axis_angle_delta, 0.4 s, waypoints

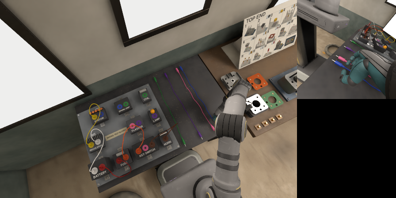R 314 -257 27, -37 2 -93, 5 100 0, 9, tips 15 24 91, 15 55 91, 5 37 63. Base. Camera 282 130 901, 35 -11 -93, -45 -89 -6

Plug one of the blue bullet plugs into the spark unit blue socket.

position: 0.6 1.7 -2.2; rotation: -0.09 -1.00 -0.01 3.4; gripper: 0.0; thumb: 0.1 1.4 -0.7; index: 0.3 -1.3 -0.6; middle: 0.0 0.0 -0.4
base: 0.0 0.0 0.0
